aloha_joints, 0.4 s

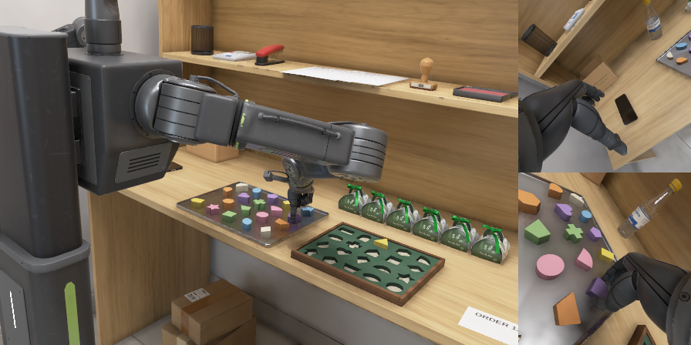R joints 75 48 -102 107 45 -41 46, 512 -131 27, -1 -1 -100, 85 53 -1, 21, tips 13 16 105, 13 62 105, 5 37 63, -9 33 55, -18 32 50. L joints -57 71 82 131 84 -81 23, 361 414 281, 0 0 -100, -100 0 0, 81, tips 13 10 103, 18 -89 104, 3 -90 105, -11 -90 102, -24 -88 86. Torso joints 666. Base. Camera -454 -818 552, 72 61 -33, 66 -75 5
[-0.989, 1.240, 1.436, 2.289, 1.458, -1.410, 0.396, 1.00, 0.013, 0.010, 0.103, 0.018, -0.089, 0.104, 0.003, -0.090, 0.105, -0.011, -0.090, 0.102, -0.024, -0.088, 0.086, 1.302, 0.844, -1.784, 1.862, 0.790, -0.724, 0.810, 0.26, 0.013, 0.016, 0.105, 0.013, 0.062, 0.105, 0.005, 0.037, 0.063, -0.009, 0.033, 0.055, -0.018, 0.032, 0.050, 0.666, 0.000, 0.000, 0.000]

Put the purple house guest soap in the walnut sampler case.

[-0.989, 1.240, 1.436, 2.289, 1.458, -1.410, 0.396, 1.00, 0.013, 0.010, 0.103, 0.018, -0.089, 0.104, 0.003, -0.090, 0.105, -0.011, -0.090, 0.102, -0.024, -0.088, 0.086, 1.299, 0.843, -1.782, 1.861, 0.786, -0.724, 0.812, 0.01, 0.014, 0.026, 0.103, 0.014, 0.052, 0.104, 0.005, 0.037, 0.060, -0.009, 0.033, 0.053, -0.018, 0.032, 0.048, 0.666, 0.000, 0.000, 0.000]
